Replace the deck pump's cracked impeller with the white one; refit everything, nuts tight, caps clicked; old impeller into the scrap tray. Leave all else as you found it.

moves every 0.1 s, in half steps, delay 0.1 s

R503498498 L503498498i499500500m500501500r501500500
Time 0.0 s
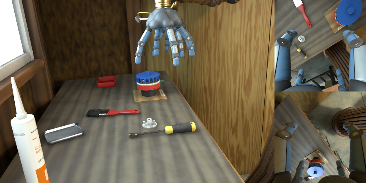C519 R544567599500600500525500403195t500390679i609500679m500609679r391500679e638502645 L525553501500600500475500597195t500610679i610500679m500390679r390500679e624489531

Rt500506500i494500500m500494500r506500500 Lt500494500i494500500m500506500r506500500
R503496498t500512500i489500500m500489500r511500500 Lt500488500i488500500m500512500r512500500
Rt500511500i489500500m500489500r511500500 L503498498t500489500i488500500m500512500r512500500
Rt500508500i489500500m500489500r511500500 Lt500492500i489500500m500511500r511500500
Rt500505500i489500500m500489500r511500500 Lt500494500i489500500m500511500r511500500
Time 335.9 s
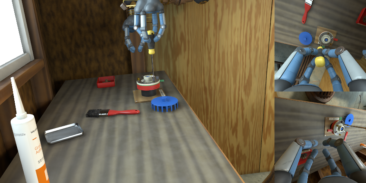C519 R494561604503590457435469430030t500475679i524500679m500525679r475500679e596498653 L513541542500600499415500552027t500523678i524500677m500476678r477500678e554461445

L503498498501584502500t500501500i501500500m500499500r499500500
L503498498500546500500t500501500i501500500m500499500r499500500
L503498498t500502499i501500499m500499499r498500499
L503498498500502500500t500502499i502500499m500498499r498500499
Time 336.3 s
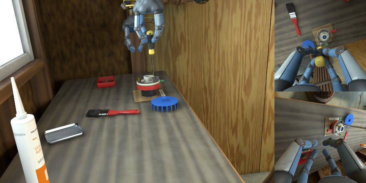C519 R494561603503590457435469430030t500475679i524500679m500525679r475500679e596498653 L513541542500600500449500586032t500525678i526499678m500474679r474500678e554462445

Lt500503499i503500499m500497499r497500499
Lm500497500r497500500
Lt500503501i502501501m500497501r497500501
L503498498500484500500
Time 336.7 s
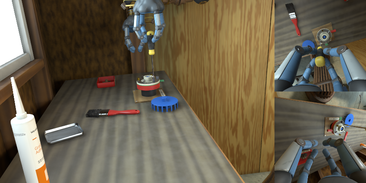C519 R494561604503590457435469430030t500475679i524500679m500525679r475500679e596499653 L513541542499600500449500586038t500529678i529499677m500471678r471500678e554462445

L503498498500446500500t500502501i501500501r498500501e500498510
L504498499500416500500i501500501
L504496499500406500500
L503498498500404500500m500499500e500500510
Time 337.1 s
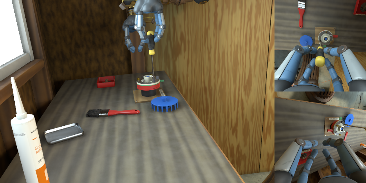C519 R494561604503590457435469430030t500475679i524500679m500525679r475500679e596498653 L513540542500600500412500547040t500530679i530500679m500470678r470500679e554462445

L503498498500404500500
L503498498500406500500
L503498498500406500500e500502510
L503498498500404500500
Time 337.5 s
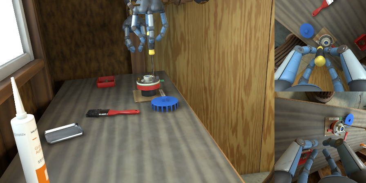C519 R494561604503590457435469430030t500475679i524500679m500525679r475500679e596498653 L513541542500600500401500485041t500530679i531500679m500469678r470500679e554462445

L503498498500404500500e500500510
L503498498500404500500
L503496498500406500500e500502510
L503498498500406500500
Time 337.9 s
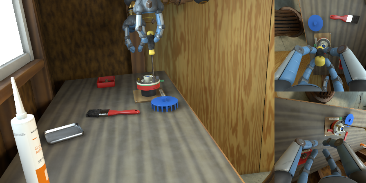C519 R494561604503590457435469430030t500475679i524500679m500525679r475500679e596498653 L513540542500600500444500417041t500530679i531500679m500469679r470500679e554461445

L503498498500404500500e499500513
L503498498500404500500
Re489500495 L503498498500406500500e501498512
L505500496500406500500
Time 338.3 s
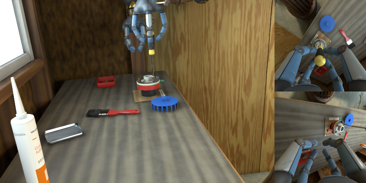C519 R494561604503590457435469430030t500475679i524500679m500525679r475500679e596498653 L513541541500600500513500401041t500530679i531500679m500469679r470500679e554460445

L503498498500404500500e499502513
L503498498500404500500
Re489500495 L504498499500404500500e500498510
L503498498500406500500
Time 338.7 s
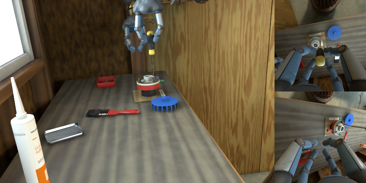C519 R494561604503590457435469430030t500475679i524500679m500525679r475500679e596498652 L513541541501600500570499429041t500530679i531500679m500469679r470500679e554460445

L503496498500408500500e502498506
L503498498500408500500
L503496498500406500500e500502510
L503496498500406500500
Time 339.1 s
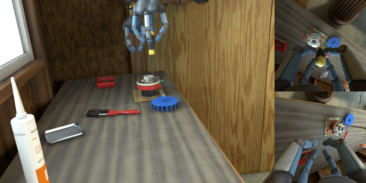C519 R494561604503590457435469430030t500475679i524500679m500525679r475500679e596498653 L513540542501600500600499501041t500530679i531500679m500469679r470500679e554459445

L503500498501406502500e500500510
L505502496501406502500
L503494498500406500500e502494506
L503496498500408500500
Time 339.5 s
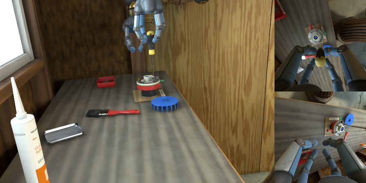C519 R494561604503590457435469430030t500475679i524500679m500525679r475500679e596498653 L513540541500600500574500567041t500530679i531500679m500469679r470500679e554458445

L504498499500408500500t500496500i495500500m500504500r505500500e501498509
L504498499500406500500
L503498498501420502500t500496500i495500500m500504500r505500500
L503498498501458502500t500496500i495500500m500505500r505500500e500500507
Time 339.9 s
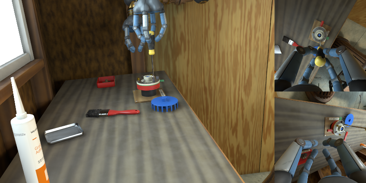C519 R494561604503590457435469430030t500475679i524500679m500525679r475500679e596498653 L513541542500600500516500599034t500527679i526500679m500473679r474500679e554457445

L503498498500504500500t500498500i499500500m500502500r501500500
L503498498500552500500t500497498i494500497m500505497r506500497
L503498498500584500500t500493496i487500493m500511494r513500493e499508513
L503498498500592500500t500488493i479500488m500519489r521499488
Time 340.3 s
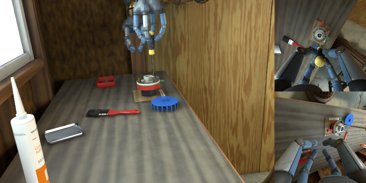C519 R494561604503590457435469430030t500475679i524500679m500525679r475500679e596498653 L513541541500600500545500589026t500523677i524500678m500477677r476501678e554457445

L503496498500592500500t500488493i478500487m500519489r522499487e499508513
L503496498500594500500m500518490r521499488
L503496498500594500500t500489494i479500488e501508509
L503498498500594500500
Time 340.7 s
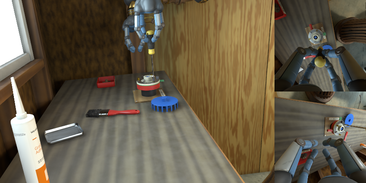C519 R494561604503590457435469430030t500475679i524500679m500525679r475500679e596497652 L513541542500600500589500546024t500522676i523500678m500478676r477501678e554458445

L503498498500592500500e501504512
L503498498500592500500
L503496498500592500500e501504509
L504496499500592500500
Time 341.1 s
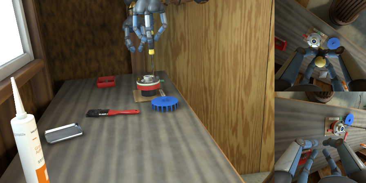C519 R494561604503590457435469430030t500475679i524500679m500525679r475500679e596498653 L513541541500600500597500477024t500522676i523500678m501478676r477501678e554459445

L504496499500592500500e501508509
L503498498500594500500
L503498498500596500500e501502512
L503498498500596500500
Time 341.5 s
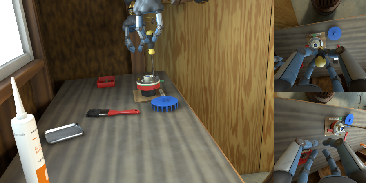C519 R494561604503590457435469430030t500475679i524500679m500525679r475500679e596498653 L513541541501600500558500419024t500522676i523500678m501478676r477501678e554460445

L503496498500594500500
L503498498500594500500e501508509
L503498498500596500500
L503496498500596500500e500504510
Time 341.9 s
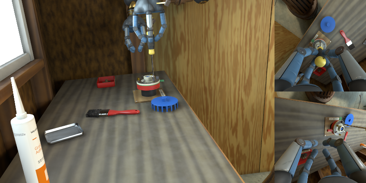C519 R494561604503590457435469430030t500475679i524500679m500525679r475500679e596498653 L513541541501600499480500402024t500522676i523500678m501478676r477501678e554461445

L504496499501596502500
L504498499501596502500e499502508
L503498498500596500500
L503496498500594500500e499502513
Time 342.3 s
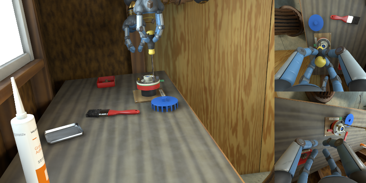C519 R494561603503590457435469430030t500475679i524500679m500525679r475500679e596498653 L513541542500600500419500441024t500522676i523500678m501478676r477501678e554461445

L503498498500594500500
L503498498501596502500e499502508
L503496498501596502500
L505496496501596502500e499502508
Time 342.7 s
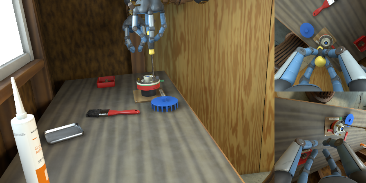C519 R494561604503590457435469430030t500475679i524500679m500525679r475500679e596498653 L513541542500600500400500500024t500522676i523500678m501478676r477501678e554461445

L505498496500596500500
L503496498500594500500t500494497i488500494m499510495r512499494
L503496498501592502500t500499500i499500500m500501500r501500500e499504508
L503498498501582502500t500501500i501500500m500499500r499500500
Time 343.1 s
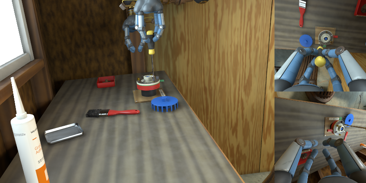C519 R494561604503590457435469430030t500475679i524500679m500525679r475500679e596498653 L513541542500600500432500573025t500522677i524500678m500478677r476501678e554462445

L503498498500548500500t500501500i501500500m500499500r499500500
L503498498500516500500t500502499i502500499m500498499r498500499
Lt500502499i502500499m500498499r498500499
Lt500502500m500498500
